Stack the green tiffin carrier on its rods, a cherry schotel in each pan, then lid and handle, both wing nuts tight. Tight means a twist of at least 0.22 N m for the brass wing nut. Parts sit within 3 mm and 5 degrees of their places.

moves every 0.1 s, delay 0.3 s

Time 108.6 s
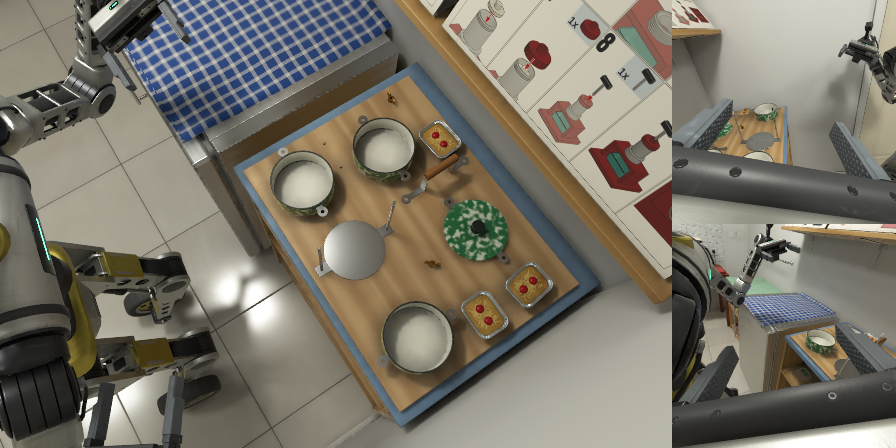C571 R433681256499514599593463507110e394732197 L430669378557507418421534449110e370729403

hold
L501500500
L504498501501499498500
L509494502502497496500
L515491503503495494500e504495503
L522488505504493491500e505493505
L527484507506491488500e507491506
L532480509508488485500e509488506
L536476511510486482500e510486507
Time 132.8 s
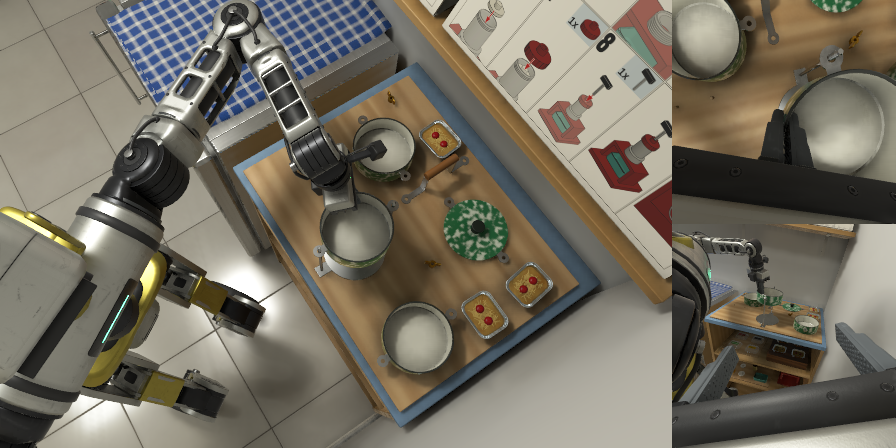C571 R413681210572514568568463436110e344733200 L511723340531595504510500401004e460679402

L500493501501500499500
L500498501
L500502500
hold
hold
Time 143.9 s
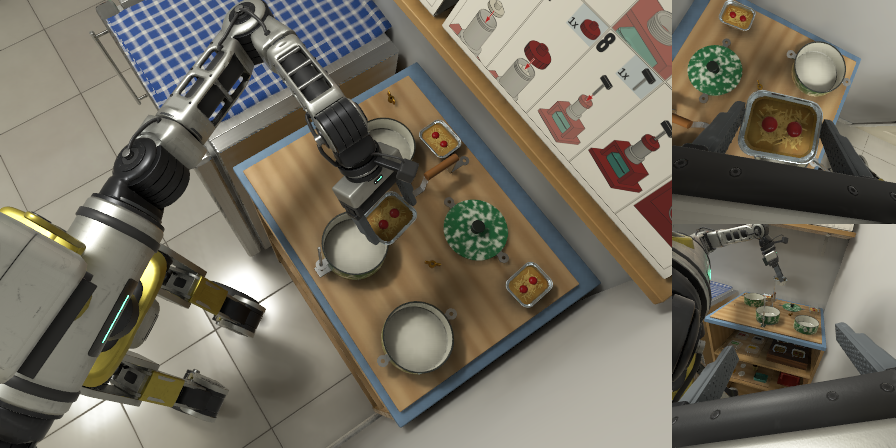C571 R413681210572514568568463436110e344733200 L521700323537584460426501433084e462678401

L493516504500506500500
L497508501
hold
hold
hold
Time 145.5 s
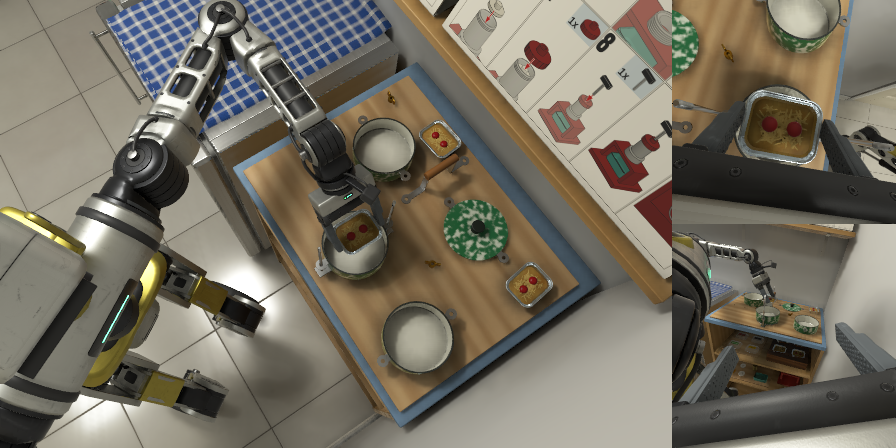C571 R413681210572514568568463436110e344733200 L513728322530584455416500445084e453682405

L500521500
L500511500
L500504500
hold
hold
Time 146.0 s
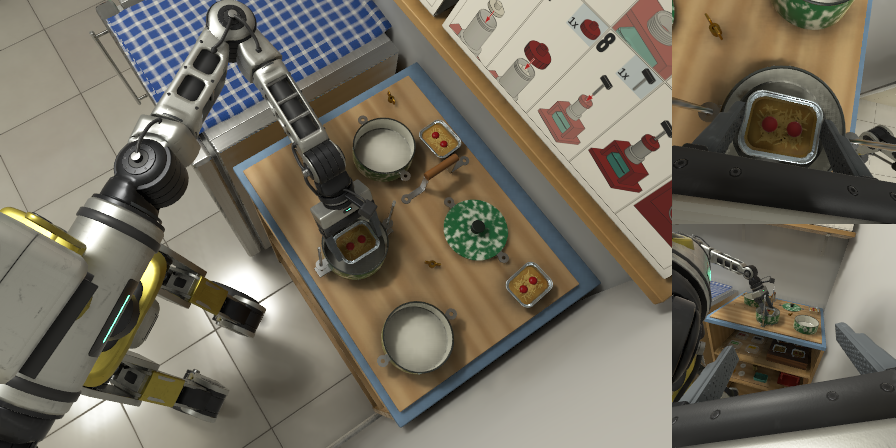C571 R413681210572514568568463436110e344733200 L513745322530584455416500445084e455682404

L499502500
L499504499499499500500
L499504499
L500503500
hold
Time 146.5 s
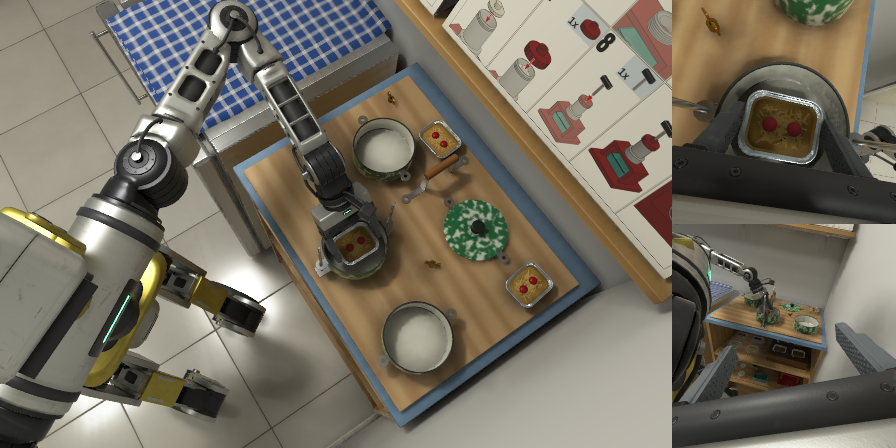C571 R413681210572514568568463436110e344733200 L512746322530584455416500445084e455682404

hold
L500501500500500500510
L500501500500500500504
L500499500
L500494500
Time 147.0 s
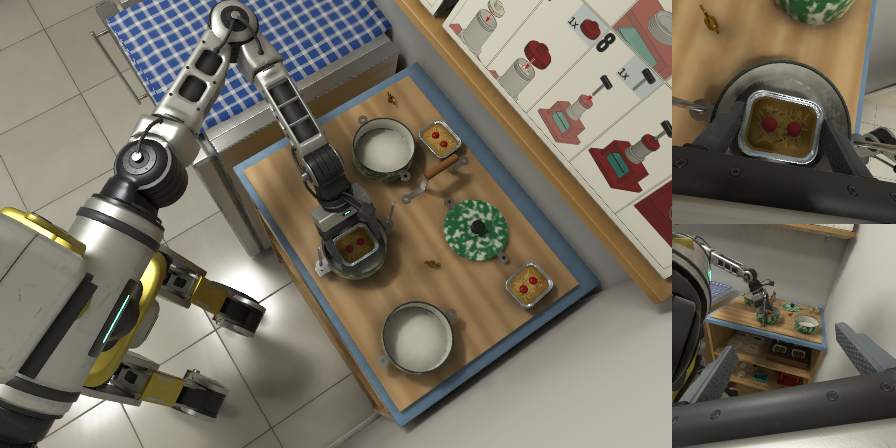C571 R413681210572514568568463436110e344733200 L512747322530584454417500445085e455682404

L500488500
L500482500
L500480500
L500482500
L500487500
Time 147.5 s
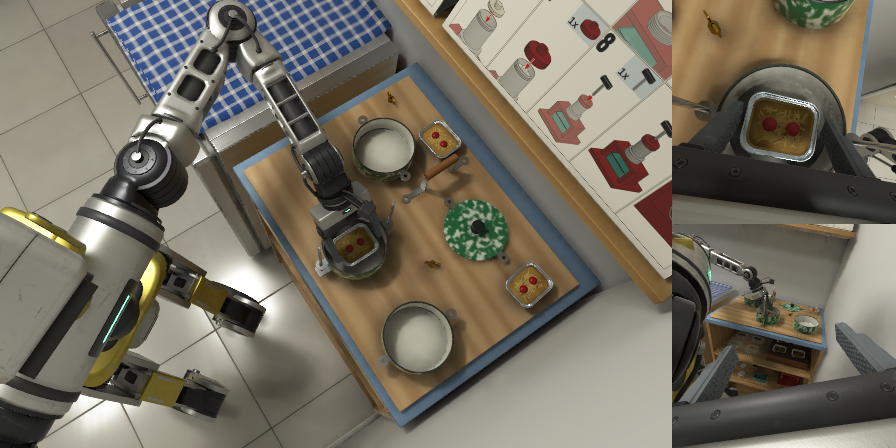C571 R413681210572514568568463436110e344733200 L512744322530584454417500444088e454682404

L500493500
L500497500
hold
hold
L500492498500502500460
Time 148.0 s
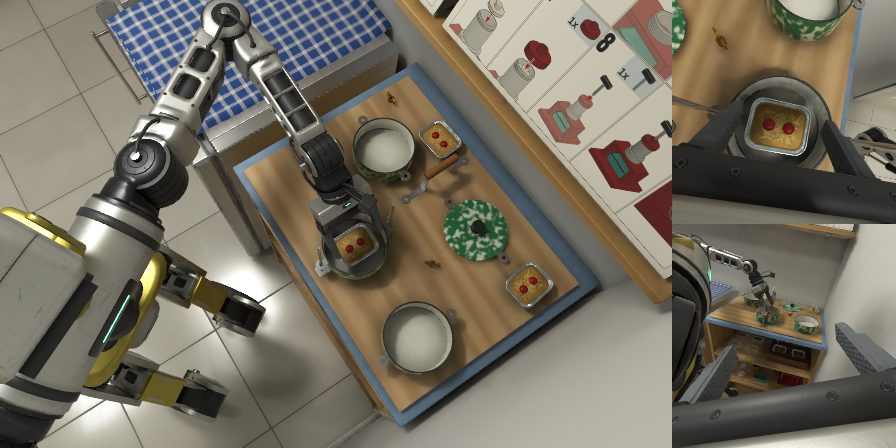C571 R413681210572514568568463436110e344733200 L512737322530584454417500445088e453682405

L501483496499505500460
L503474490498509500460
L506470483498514499500
L511477470497519499500
L515489460496522499500e542488478
Re500498503 L516502456496524499500e546486473
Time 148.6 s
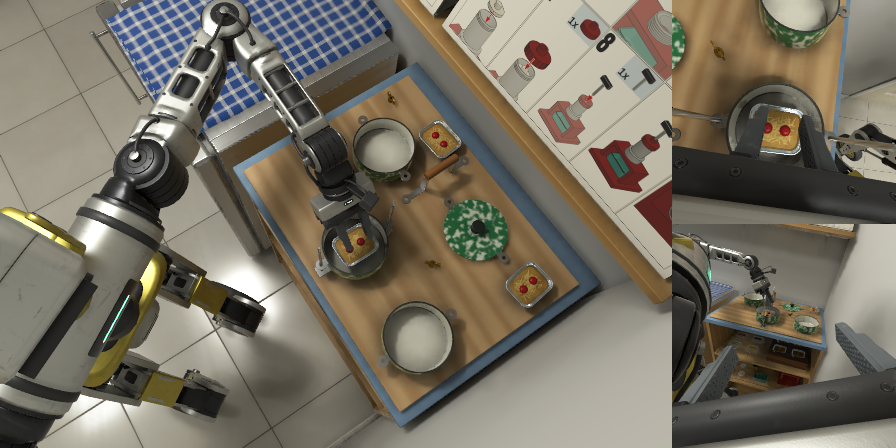C571 R413681210572514568568463436110e344733200 L513730320527583451413499451034e454682404

L516510457496524499500e544489469
L515514461496520499500e539495468
L513515466497516499500
L510513475497511499500
L507509483498507499500
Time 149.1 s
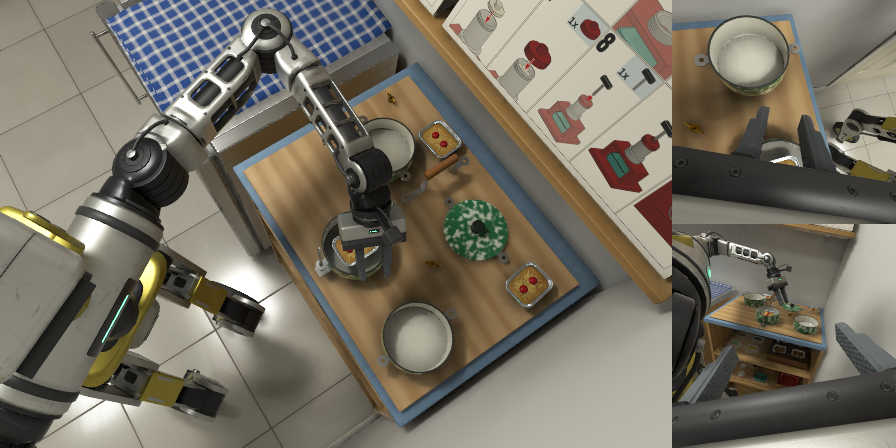C571 R413681210572514568567463436110e344733200 L520726300506579439401499489034e475676392

L503505492
L501502497
L500500500500500500500
hold
hold
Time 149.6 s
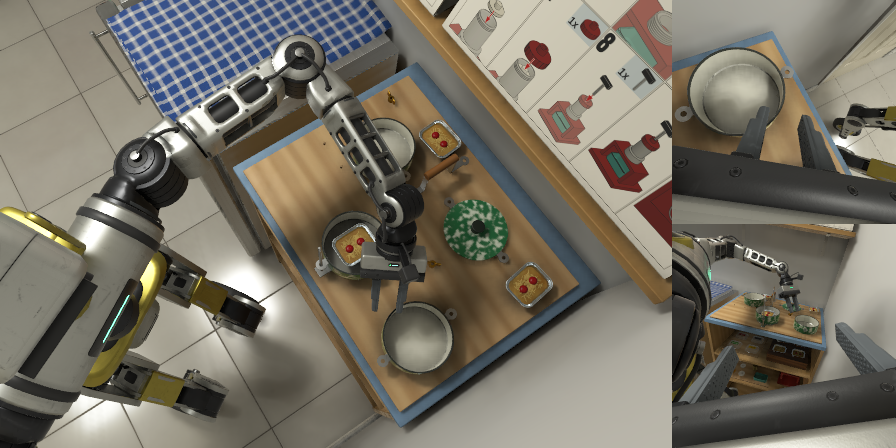C571 R413681210572514568568463436110e344733200 L525732288495577436400500508034e486677381

L500507495
L500516489
L501525484
L501528481
L500526482
L499522486
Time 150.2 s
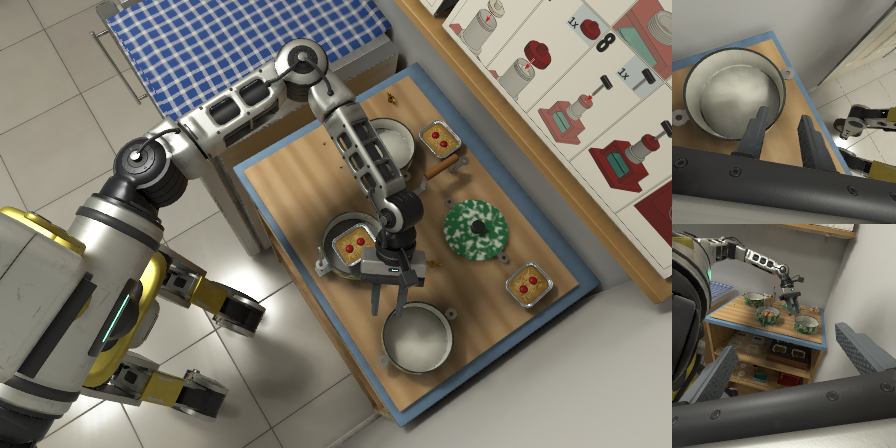C571 R413681210572514568568463436110e344733200 L525735286495577436400500508034e488678379

L500517489
L500514491
L500508495
hold
hold
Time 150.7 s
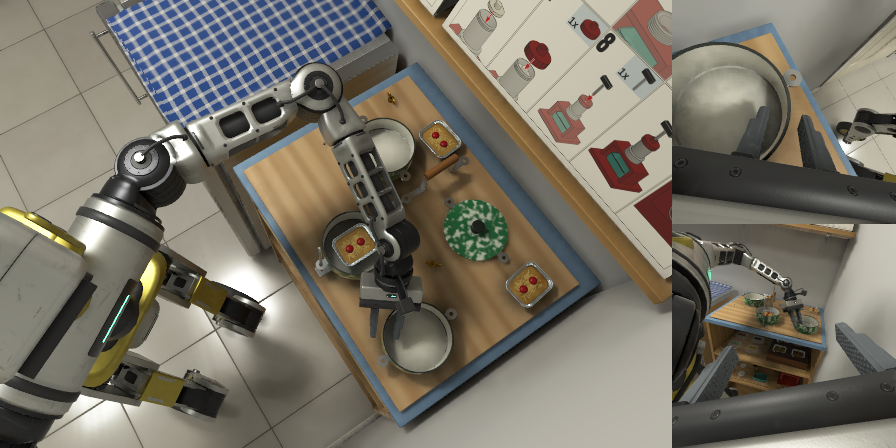C571 R413681210572514568568463436110e344733200 L525748277495577436400500508034e493682372

hold
hold
L500500500500500500466
hold
hold
hold
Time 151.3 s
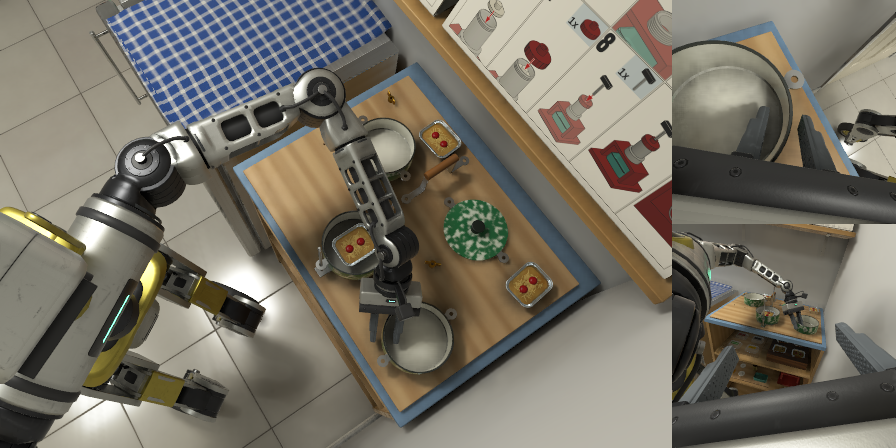C571 R413681210572514568568463436110e344733200 L525750276495577436400500508033e494683370

L499495502
L498486504
L496473508e494487512
L493463513e489483517
L490458519500501499500e484482523
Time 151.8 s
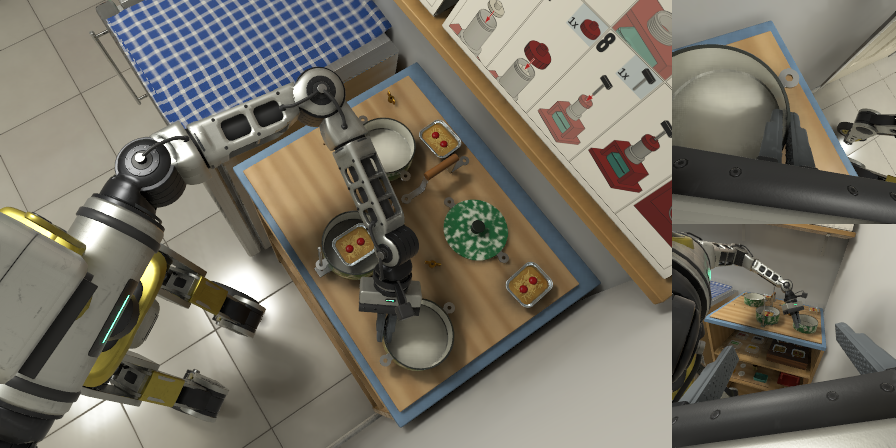C571 R413681210572514568568463436110e344733200 L524748277495577436400500508006e493683371

L487456524
L486456527
L485457529
L483460531
L481463533
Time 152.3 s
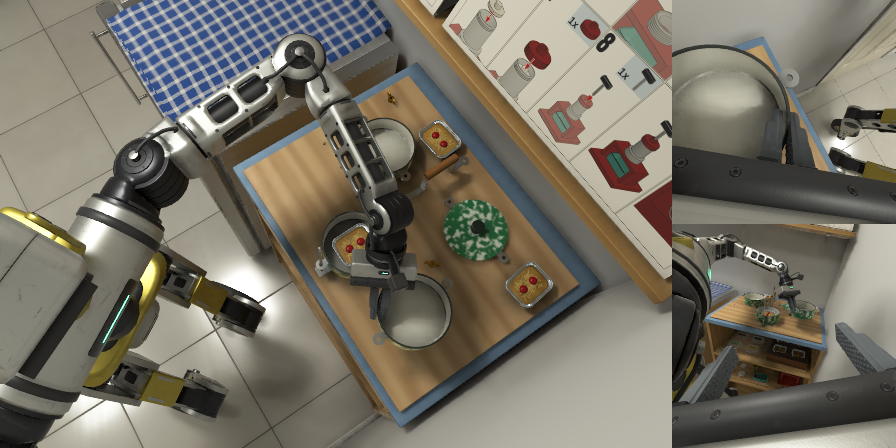C571 R413681210572514568568463436110e344733200 L519728286495577436400500508006e486675381

L480466536
L480470539
L479476541
L479484541
L481491535
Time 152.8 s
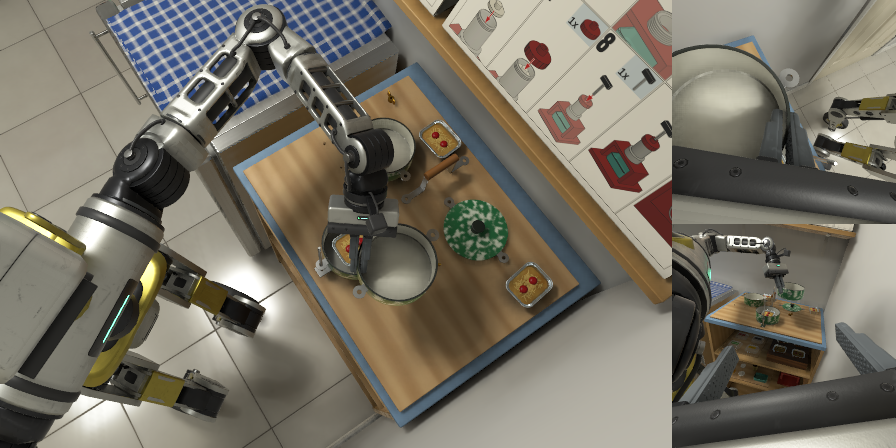C571 R413681210572514568568463436110e344733200 L510708304495577436400500508006e471675395

L485497526
L492500516500501500500
L497501507
hold
L500500500
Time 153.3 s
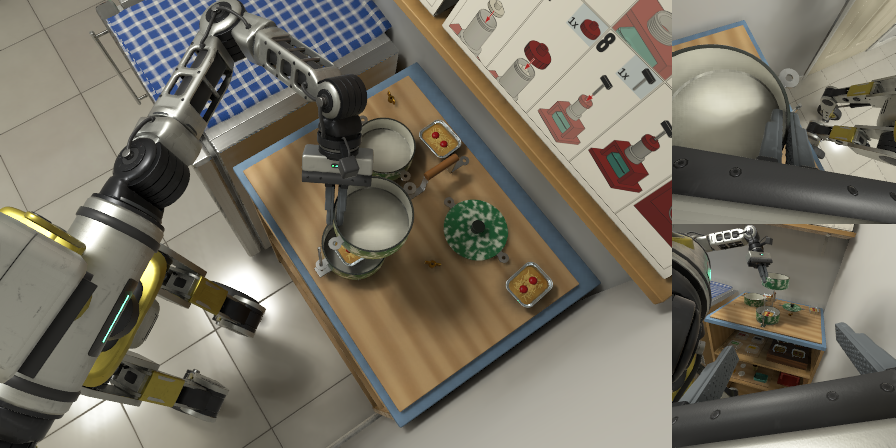C571 R413681210572514568568463436110e344733200 L500702322495577436400500509006e453682405

hold
L497501501500501499500
L491502502500504499500
L488507502500505499500
L489514502500505499500
L492520501
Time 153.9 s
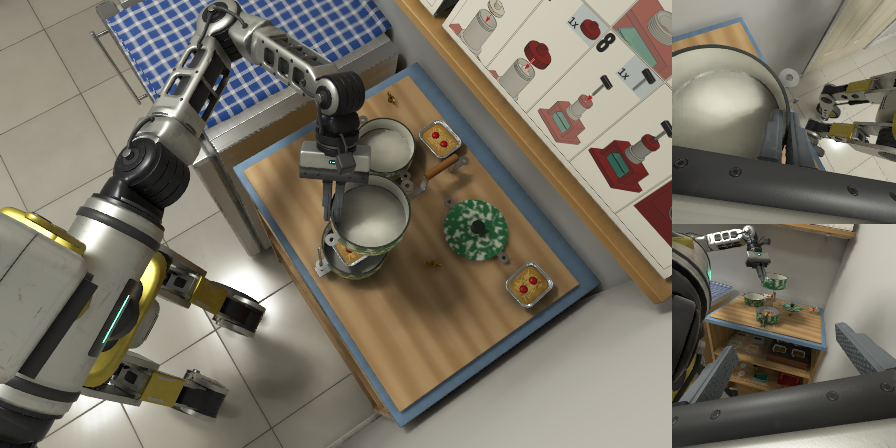C571 R413681210572514568568463436110e344733200 L499703323494577436401501510006e452682405

L496521501
L499519501
L500517501
L500511500
hold
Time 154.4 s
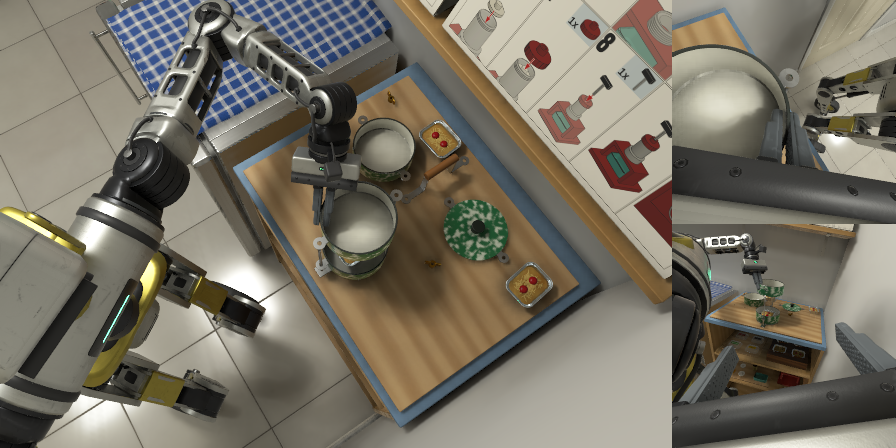C571 R413681210572514568568463436110e344733200 L495712324490577437401501516006e448684406

hold
hold
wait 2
L500500499500501500500
L500501499
L500502499
